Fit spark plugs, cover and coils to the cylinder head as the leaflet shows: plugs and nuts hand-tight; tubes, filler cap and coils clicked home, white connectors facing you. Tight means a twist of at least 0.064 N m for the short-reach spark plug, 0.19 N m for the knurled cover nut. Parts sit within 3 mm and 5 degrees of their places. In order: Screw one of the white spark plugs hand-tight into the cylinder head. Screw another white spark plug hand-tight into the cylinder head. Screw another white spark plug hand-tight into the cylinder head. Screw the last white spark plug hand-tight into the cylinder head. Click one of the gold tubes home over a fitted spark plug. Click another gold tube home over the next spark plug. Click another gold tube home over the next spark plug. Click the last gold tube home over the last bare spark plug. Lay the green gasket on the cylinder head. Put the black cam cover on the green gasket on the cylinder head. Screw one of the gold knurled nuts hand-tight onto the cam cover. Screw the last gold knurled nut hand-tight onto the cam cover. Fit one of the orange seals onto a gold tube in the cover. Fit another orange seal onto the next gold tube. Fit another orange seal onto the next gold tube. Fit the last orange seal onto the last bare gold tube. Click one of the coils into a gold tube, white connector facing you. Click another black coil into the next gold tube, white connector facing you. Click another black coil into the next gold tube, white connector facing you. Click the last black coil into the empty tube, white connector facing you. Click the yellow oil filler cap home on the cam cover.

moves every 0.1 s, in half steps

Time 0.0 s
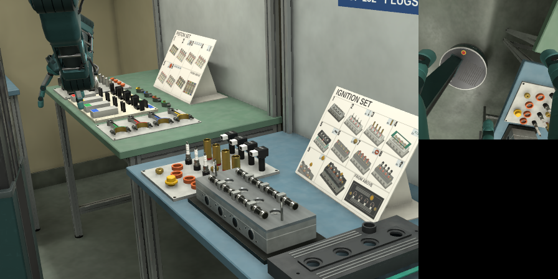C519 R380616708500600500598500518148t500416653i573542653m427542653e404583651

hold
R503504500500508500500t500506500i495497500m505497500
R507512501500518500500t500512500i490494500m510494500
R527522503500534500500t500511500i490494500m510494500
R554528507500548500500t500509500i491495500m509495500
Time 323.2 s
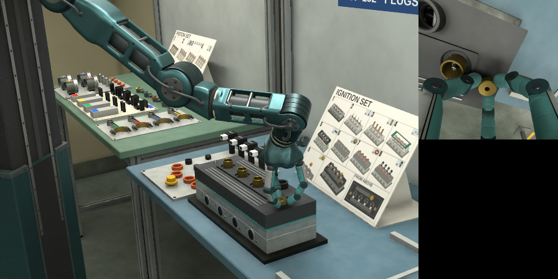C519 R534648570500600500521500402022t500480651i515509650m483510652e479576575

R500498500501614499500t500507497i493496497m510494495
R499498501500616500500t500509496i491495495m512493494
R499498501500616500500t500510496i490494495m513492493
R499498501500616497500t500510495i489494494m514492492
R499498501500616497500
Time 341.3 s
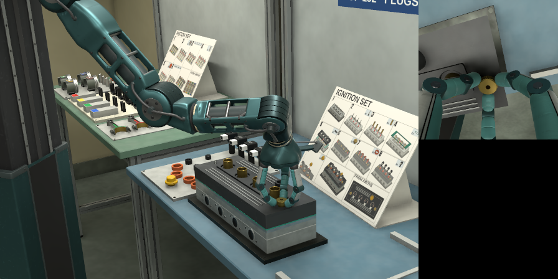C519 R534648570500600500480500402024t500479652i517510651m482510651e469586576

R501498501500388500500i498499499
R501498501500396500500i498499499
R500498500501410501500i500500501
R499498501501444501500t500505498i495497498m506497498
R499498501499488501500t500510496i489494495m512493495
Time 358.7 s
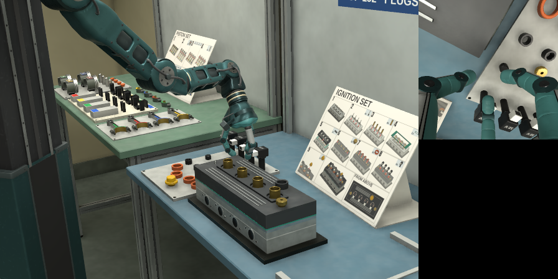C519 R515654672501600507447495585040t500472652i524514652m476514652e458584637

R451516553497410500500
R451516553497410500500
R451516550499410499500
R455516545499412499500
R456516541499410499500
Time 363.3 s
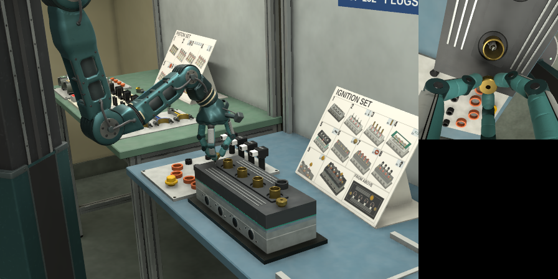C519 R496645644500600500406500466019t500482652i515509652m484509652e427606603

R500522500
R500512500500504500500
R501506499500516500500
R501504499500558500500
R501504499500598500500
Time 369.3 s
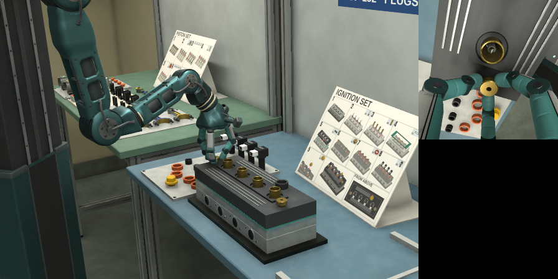C519 R496648644500600500403500474021t500482650i516509651m483510651e426606603

R499500499501596501500t500504498i491495496m510494495
R500500500500620500500t500505498i491495496m511494495
R500500500500626500500t500506498i489494495m512493494
R501500501500626500500t500507497i487493494m514492493
R501500501499618501500t500508497i486492493
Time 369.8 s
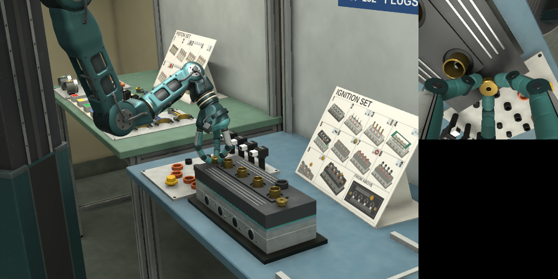C519 R496648644500600501430500572021t500482651i516509651m483510651e434604612

R501498501499576501500
R501498501499530501500
Rt500508496
R501500501500500500500
hold
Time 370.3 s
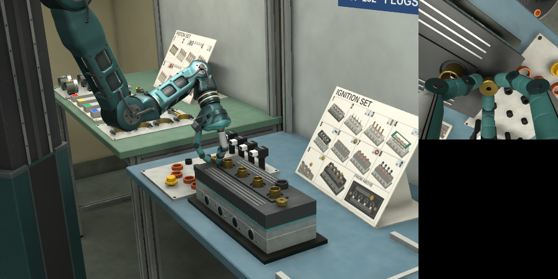C519 R496648644500600500449500586021t500482651i516509651m483510651e438602616

Rt500506497i488493494m513493494
Rt500505498i490494495m510494495
R501498501500494500500t500502499i496498498m504498498
R501500501500482500500t500499500i501500500m499500500
R501500501501442501500
R500500500501402501500
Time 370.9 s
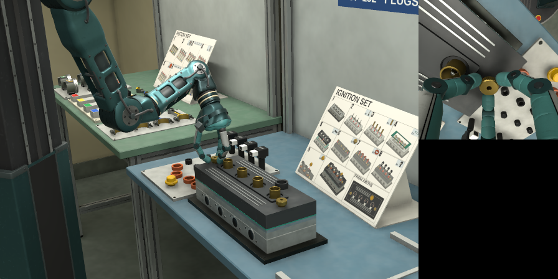C519 R496648645500600500434500575024t500481651i518511652m483510652e436603614

R499500499500380500500
R499500499501376499500
R500500497501376499500
R501500499501386499500t500497502i499499501m501500501
R501500499501430499500t500499501i498499500m502499500
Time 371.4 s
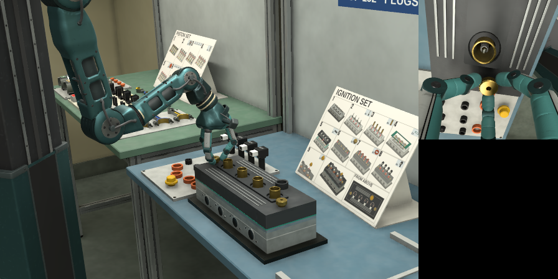C519 R496648644500600499402499478025t500480651i518510652m481511652e427606604

R500500500501486499500t500505498i493496496m509495496
R499502499501552501500t500511495i487492493m515492492
R499502499500598503500t500510495i486492492m516491491
R500500500500622500500t500507496i489494494m513493493
R500500500499626499500t500508496i488493493m514492492
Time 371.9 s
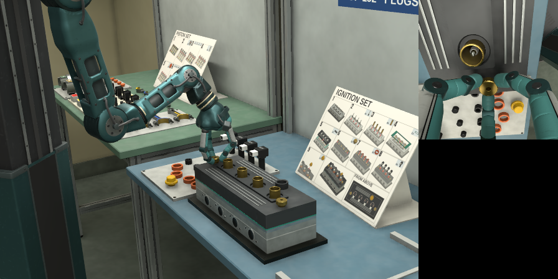C519 R496648644499600500403499525020t500482650i516509651m483510651e430605607

R501500501499626499500i488493494
R501498501500616500500t500506498i491495496m511494495
R501498501500570500500t500502500i497498499m504498499
R501498501499512501500t500499500i500500499m499500500
R501500501499448501500i500500499
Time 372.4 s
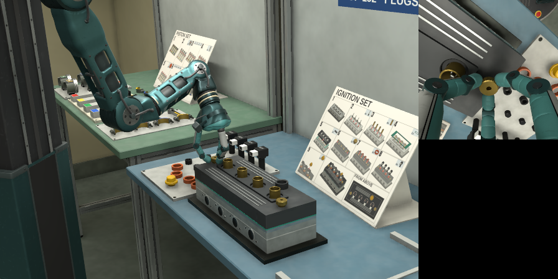C519 R496648644500600500445500583022t500482651i517510651m483510652e438602615

R501500501500402503500
R499500499501378501500
R499500499501376499500
R500500497501376499500i497499500
R500500500501384499500t500498501i501500501
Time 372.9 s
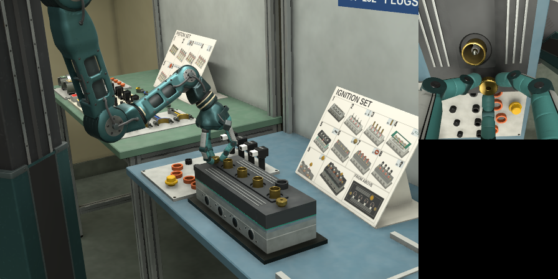C519 R496648644499600499400499498024t500480651i517510651m482511652e428606605

R501500501501430499500t500503499i495497498m507496497
R501500501501488499500t500508497i489494495m513492494
R499502499501552501500t500510496i487492493m515491492
R499500499501598501500t500506497i490494494m512493494
R500500500500620500500t500505498i492496496m510494495
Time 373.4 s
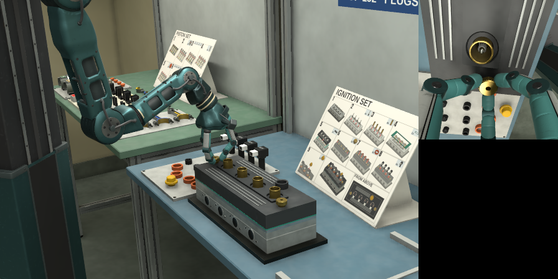C519 R496648644499600500400499503021t500482650i516509650m483510651e428606605

R501500501500624500500t500506497i491495495m511494494
R501500501500624500500t500507497i489494495m513493494
R501500501500616500500t500506498i491495496m510494495
R501498501497570500500t500502500i497498499m503498499
R501500501499514501500t500499500i500500499m499500500
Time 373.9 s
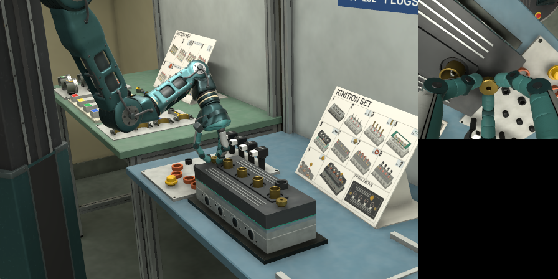C519 R496648644500600500445500584021t500482651i517510651m483510651e438602615

R501500501500450503500i500500499
R500500500501402501500
R499500499500378500500i498499500
R499500499501374499500t500501500
R501500499501376499500i498499500
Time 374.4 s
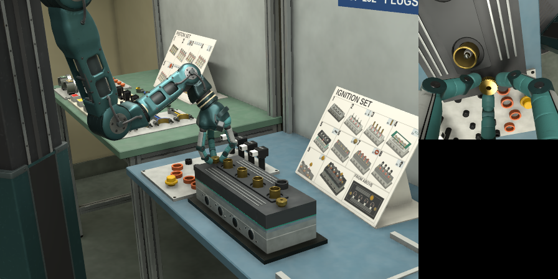C519 R496648644499600500402499520024t500480651i518510651m482510651e430605607

R501500499501384499500t500498501i500500501
R500500500501430499500t500503499i495497498m507496497
R500500500501486499500t500508497i488493494m513492494
R500500500501550501500t500510496i487492493m515491493
R500500500501598501500t500504498i493496496m509495496
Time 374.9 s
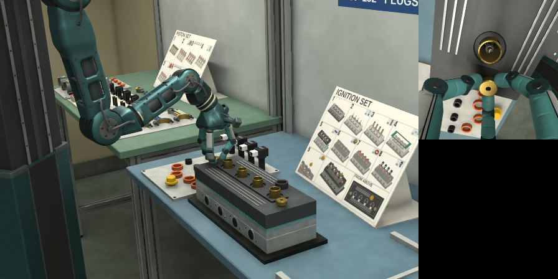C519 R496648644500600500402499482021t500482651i516509651m483510651e427606604

R500500500500622500500t500505498i492496496m510494495
R500500500499626499500t500506497i491495495m511494494
R501500501500626500500t500508496i489494494m513493493
R501500501500616500500i488493494m514492493
R501498501499574499500
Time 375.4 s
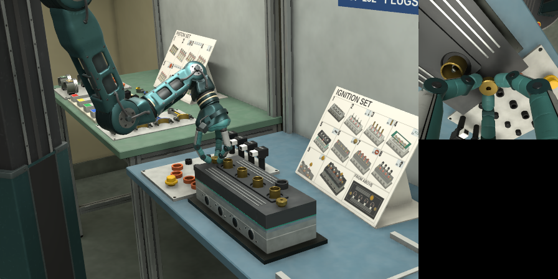C519 R496648644500600501438500578021t500482650i516509651m483510651e437603614

R501498501499530501500
hold
hold
R503498500500494500500t500506497i491495495m510494495
R503500500500482500500t500502499i497498498m503498498
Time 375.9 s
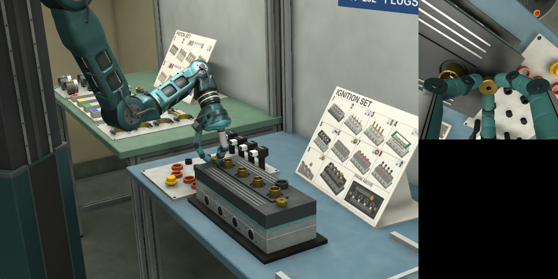C519 R496648644500600500448500585021t500482650i516509651m484509651e438602616

R501500501500442500500t500499500i501500500m499500500
R500500500500402500500
R499500499500380500500
R500500497503376500500
R500500497503376500500
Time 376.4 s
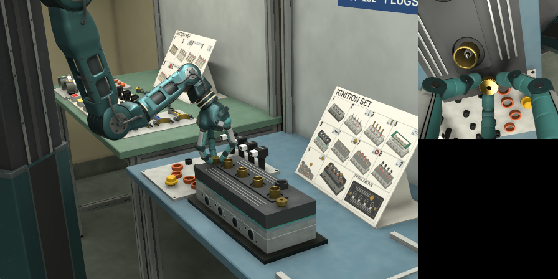C519 R496648644499600500402499520024t500481651i518510651m482510651e430605607

R500500500501384499500t500499502i502501501m498501501
R500500500501430499500t500498501i500500501m501500500
R500500500501486499500t500503499i493496497m508496497
R499502499500552500500t500510496i486492493m514492493
R499502499500598500500t500511495i485491492m516491492
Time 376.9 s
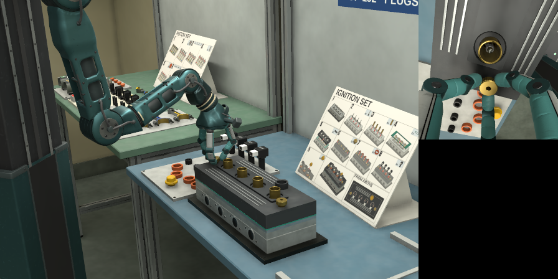C519 R496648644500600500402500482021t500482651i516509651m483510651e427606604

R500500500500620500500t500509496
R501500501500624500500
R501500501500626500500i488493494
R501498501500616500500t500507497i490495495m511494495
R501498501499570499500t500502499i497498498m504498498
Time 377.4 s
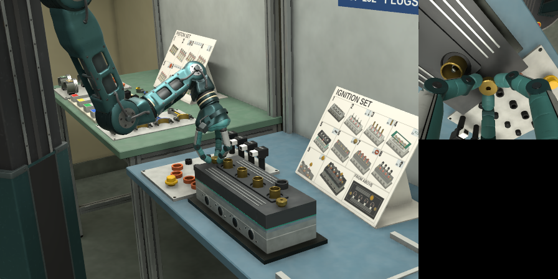C519 R495648644500600501438500578020t500482651i516509651m484510651e436603614

R503498500499514501500t500499500i500500499m499500500
R501500501500448503500i500500499
R500500500501400501500i499499500
R499500499500380500500
R499500499500376500500
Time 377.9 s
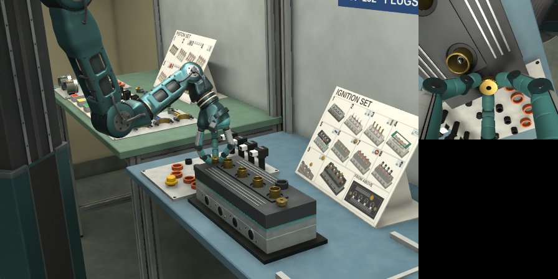C519 R496648644499600500409499541024t500480651i518510651m482510651e432605609

R500500500501376499500
R500500500501384499500t500499501i499500500
R503500500501430499500t500504499i494497497m507496497
R503500500503486500500t500509496i488493494m513493494
R500500500503550500500
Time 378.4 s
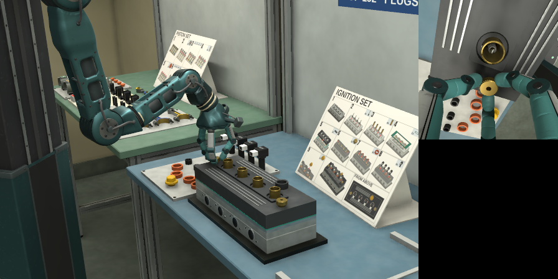C519 R496648644500600500405500470022t500482651i516509651m482510651e426606603

R500500500500598500500t500505498i490495496m511494495
R500500500500622500500
R500500500500626500500t500506497i489494494m512493494
R501500501500626500500t500508496i487493493m514492493
R501500501497616500500t500506497i490494495m511494495
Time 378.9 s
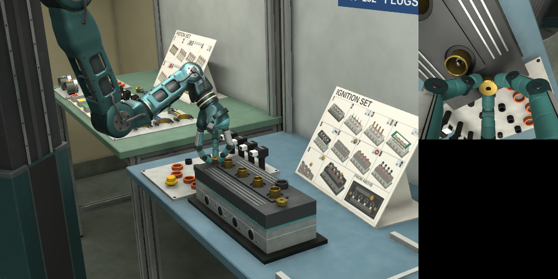C519 R496648644500600501423499564021t500482650i516509651m483510651e434604612

R501498501497570500500t500502500i497498499m503498499
R501498501499512501500t500499500i501500500m499500500
R501500501500448503500t500499500m499501500
R500500500500402503500
R499500499500380500500
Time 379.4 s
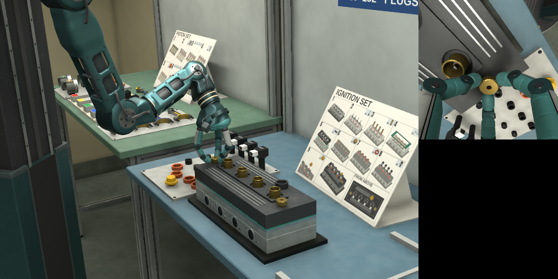C519 R496648645499600500420499560024t500480651i518511652m482510651e434604612

R499500499501376499500
R500500500501376499500
R501500499501384499500t500497501i500500501m500500501
R501500499501430499500m502499501
R501500499501486499500t500500501i499499500m501499500
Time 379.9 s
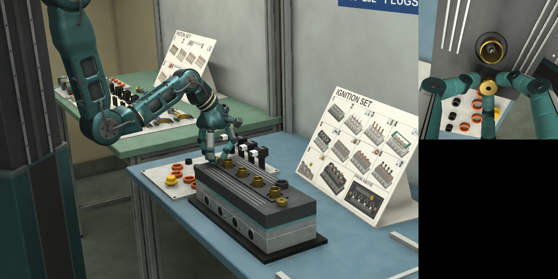C519 R496648644500600500405500469026t500478652i518510652m481511652e426606603

R500502500500552500500t500506498i493496496m508495496
R497502500501598501500t500511495i487492493m514492492
R501500501500620500500t500511495i487492493m515491492
R501498501500626500500m514492493
R503498503499628499500t500509496
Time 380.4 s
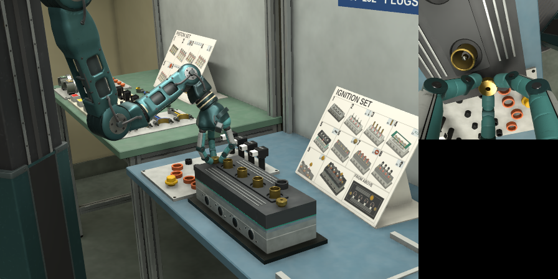C519 R495648644499600501410499544021t500481651i515509651m483510651e432605609

R503498503499620499500
R504498501497578500500
hold
hold
R503498500500502500500
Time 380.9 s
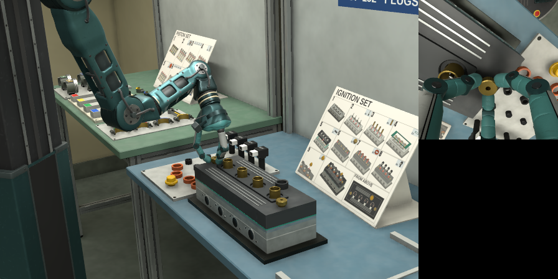C519 R495648644500600500448500586021t500481651i516509651m484509651e438602616

hold
hold
R503498500500494500500t500507497i491495495m510494495
R503498500500482500500t500502499i497498498m503498498
R503498500500444500500t500499500i501500500m499500500
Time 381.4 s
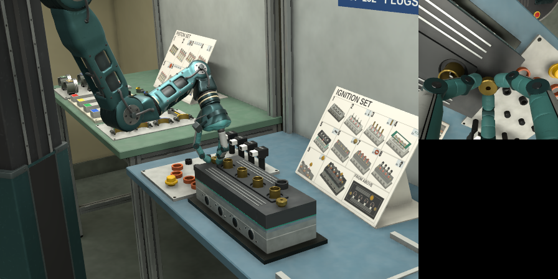C519 R496648644500600500444500583021t500481651i516509651m483510651e438602615

R503498500500402500500
R500500497500380500500
R500500497501376499500
R499500499501376499500
R500500500501384499500t500499502i502501501m498501501
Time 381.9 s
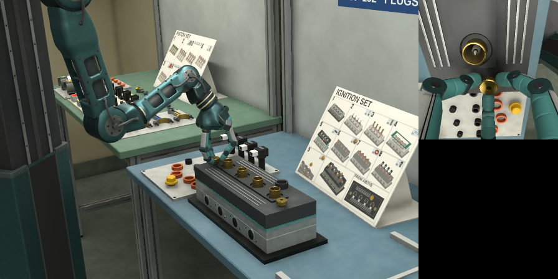C519 R496648644499600499400499498024t500480651i518510651m482510652e428606605

R501500499501430499500t500499501i499500500m501499500
R501500499503488500500t500504498i493496497m507496497
R499502499501552501500t500510495i486492493m515492493
R497502500499598501500t500511495i485492492m516491491
R500500500500620500500t500508497i489494495m514492493
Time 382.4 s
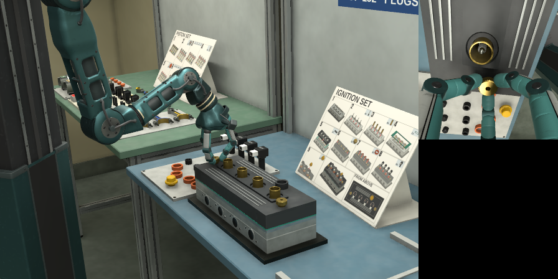C519 R496648644499600500400499502020t500482651i515509650m483510651e428606605

R501500501500626500500t500509497i488493494m514492493
R501498501500626500500
R501498501497616500500t500506497i490494495m511494495
R501500501497572500500t500502499i496498499m504498499
R503500503499514501500t500499500i501500500m499500500
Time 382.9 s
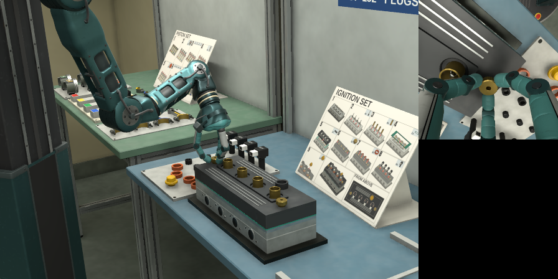C519 R496648644500600500446500584021t500482651i516509651m483510652e438602615

R501500501501448501500
R501500501501400501500
R499500499500378500500
R499500499500374500500t500501499
R501500499501376499500i498499499
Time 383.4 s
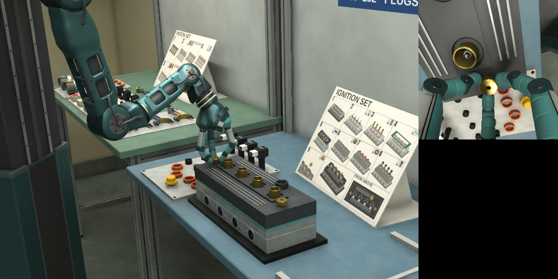C519 R496648644499600500402499520024t500480651i518510651m482511652e430605607

R501500499501384499500t500499500i499500500m501499500
R500500500501430499500t500504499i494496498m508496497
R500500500501488499500t500509497i488493494m514492493
R500500500501552501500t500511496i486492493m516491492
R500500500501598501500t500505498i491495496m510494495
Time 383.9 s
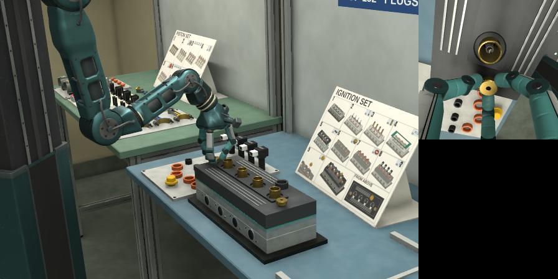C519 R496648644500600500402500482021t500482651i516509651m483510652e427606604

R500500500500620500500t500505498i491495496m511494495
R500500500499626499500t500507497i489494495m512493494
R501500501500626500500t500508496i487493493m514492493
R501500501499616501500t500507497i490494495m511494495
R501500501499570501500t500502499i496498498m504498498
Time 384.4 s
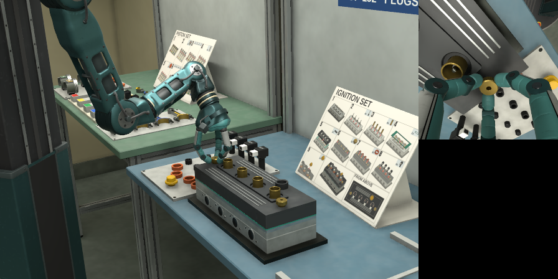C519 R496648644500600501437500578021t500483651i516509651m483510652e436603614

R501498501499514501500t500499500i501500500m499500500
R501500501499450501500t500498500m499501500
R501500501500402500500t500499500
R499500499500378500500
R499500499500374500500
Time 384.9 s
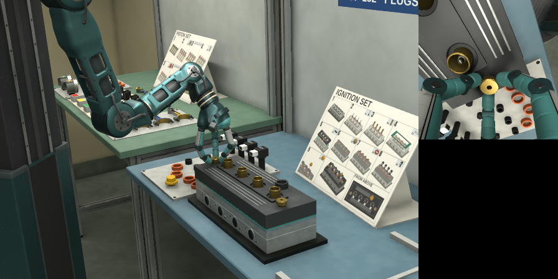C519 R496648644499600500409499541025t500480651i518511652m482510652e432605609

R499500499500376500500
R500500500501386499500t500497502i499500501m501499501
R503500500501432499500t500499501i499499500m502499500
R501500499503488500500t500505498i493496497m508495496
R499500499501550501500t500511495i487493493m514492492
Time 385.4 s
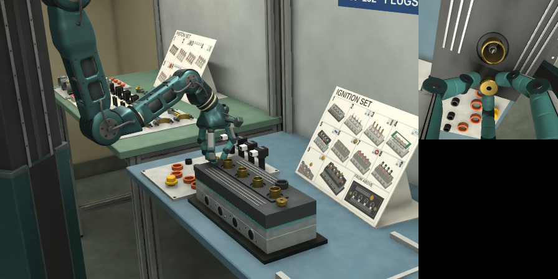C519 R496648644500600500404500470024t500480652i517510652m482510652e426606603

R499500499500598500500t500511495i486492492m515491491
R500500500500622500500t500508496i489494494m513493493
R501500501500626500500t500509496i488493494m514492493
R501498501500624500500
R501498501499616499500
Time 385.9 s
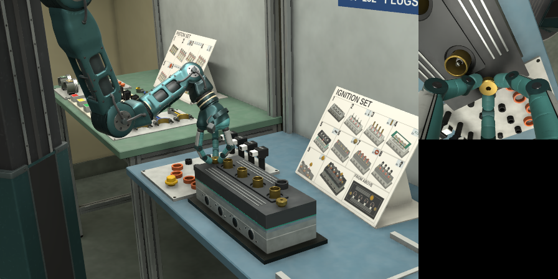C519 R496648644500600501423499564020t500482650i516509651m483510651e434604612

R501498501497576500500
R503498503499530501500
hold
R503498500
Rt500506497i490494495m510494495
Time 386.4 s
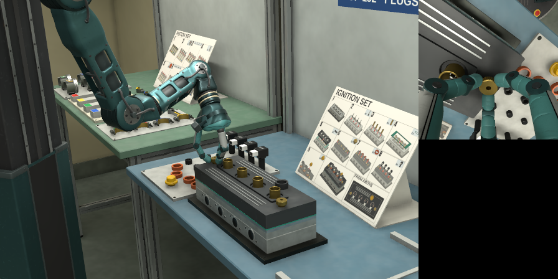C519 R496648644500600500449500586020t500482651i516509651m483510651e438602616

R501498501500494500500t500502499i497498498m504498498
R501498501500482500500t500499500i501500500m500500499
R501500501501442501500t500499500m499500500
R500500500501400501500
R499500499500380500500
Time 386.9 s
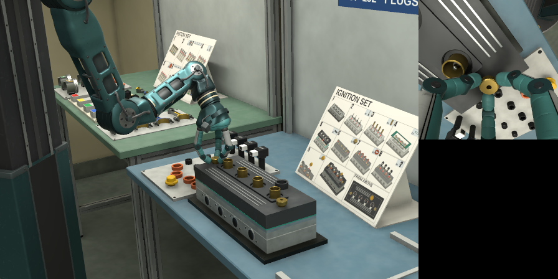C519 R496648645499600500420499560024t500480651i518511652m482510651e434604612

R499500499501376499500
R501500499501376499500
R501500499501384499500t500498501i500500501
R501500501501430499500t500502500i495497498m506497498
R500500500503486500500t500507497i489493494m512493494
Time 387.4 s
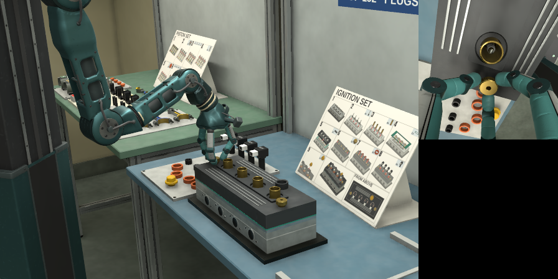C519 R496648644500600499405500469025t500480651i517510652m482511652e426606603

R499502499501552501500t500511495i485491492m516491492
R499502499501598501500t500507497i488493494m512493494
R500500500500620500500t500505498i491495496m510494495
R501500501500624500500t500506497i490494495m512493494
R501500501499626499500t500508497i488493494m513492493
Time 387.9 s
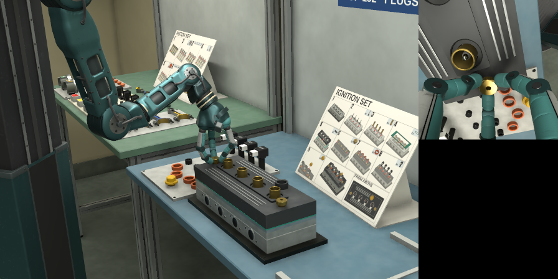C519 R496648644500600501411499546021t500482650i516509651m483510651e432605610

R501500501497616500500t500506497i490494495m511494495
R501498501499570501500t500502499i497498498m504498498
R501498501500512500500t500499500i501500500m499500500
R501500501501448501500
R500500500501402501500
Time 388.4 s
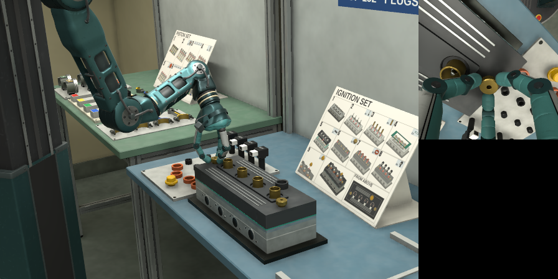C519 R496648645500600500434500575024t500481651i518511652m483510651e436603614

R499500499500380500500
R499500499500376500500
R500500500500374500500
R500500500501382499500t500496502i499500501m498501501
R503500500503430497500t500499501i499500500m501499500
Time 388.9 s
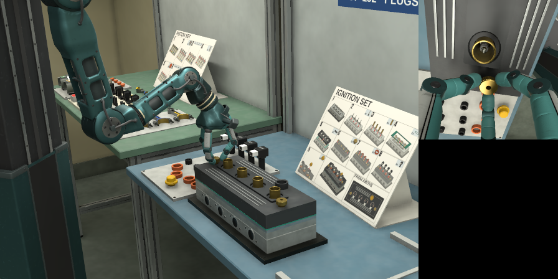C519 R496648644499600499402499478025t500480651i518510652m481511652e427606604

R501500499501488499500t500504499i493496497m508496497
R497502500501552501500t500511495i487493493m514492493
R499502501501598501500t500511495i486492492m516491492
R501500501500620500500t500508496i489494494m513493493
R501498501500626500500t500508496i488493494m514492493
